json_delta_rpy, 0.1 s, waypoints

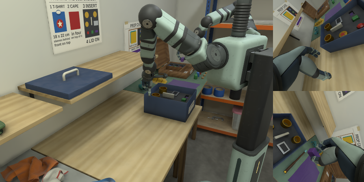R 464 -130 344, 9 -19 -98, 88 47 -1, 15, tips 12 24 104, 20 52 105, 5 52 105, -9 36 47. L 398 241 221, 0 0 -100, -84 54 0, 66, tips 13 1 105, 20 -78 105, 5 -79 105, -8 -34 55. Base. Camera -419 999 693, 71 -59 -39, -64 -77 0

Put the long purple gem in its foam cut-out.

{"right": {"position": {"x": -18.5, "y": 7.2, "z": -31.9}, "rotation": {"roll": 0.0, "pitch": 0.0, "yaw": 2.8}, "grip": 0.01, "thumb": {"thumb_x": 1.5, "thumb_y": 12.6, "thumb_z": -3.7}, "index": {"index_x": -0.9, "index_y": -5.2, "index_z": -1.9}, "middle": {"middle_x": -0.4, "middle_y": -6.8, "middle_z": -2.8}, "ring": {"ring_x": 0.0, "ring_y": -0.9, "ring_z": 0.8}}, "left": {"position": {"x": 0.2, "y": 0.1, "z": -0.1}, "grip": 0.83, "thumb": {"thumb_x": 0.1, "thumb_y": -0.2, "thumb_z": 0.0}, "index": {"index_x": 0.0, "index_y": -0.2, "index_z": 0.0}, "middle": {"middle_x": 0.0, "middle_y": -0.2, "middle_z": 0.0}, "ring": {"ring_x": 0.0, "ring_y": 0.2, "ring_z": 0.1}}, "base": {"forward": -0.1, "left": 0.0, "turn_left": 0.0}}
